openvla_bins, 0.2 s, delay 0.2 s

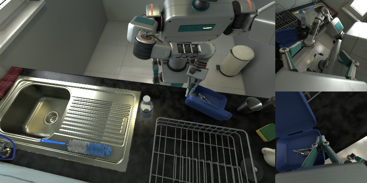R 314 18 828, -17 87 46, -84 -37 40, 2. L 448 -380 549, -73 40 55, -28 -91 30, 144. Camera 1646, -5 -48 -88

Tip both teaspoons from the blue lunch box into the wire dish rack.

127 119 113 127 130 127 0 128 128 128 128 128 128 255
